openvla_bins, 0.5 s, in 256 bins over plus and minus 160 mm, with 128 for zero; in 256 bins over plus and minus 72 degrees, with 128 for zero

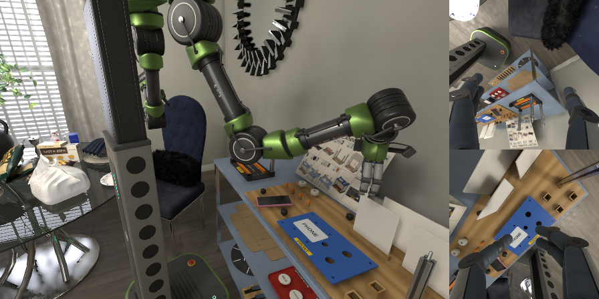R 397 102 617, 3 94 34, -41 32 -85, 37, tips 0 -28 146, 12 26 147, -12 26 147. L -387 -245 1441, 31 93 18, 45 -31 84, 126, tips 0 75 145, 12 -74 147, -12 -74 147. Base. Camera 582, -2 -94 -34

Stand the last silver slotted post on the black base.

147 165 44 130 152 138 76 128 128 128 128 128 128 128 128 128 128 128 128 128 128 128 255 128 128 128 128 128 128 128 128 128 128 128 128
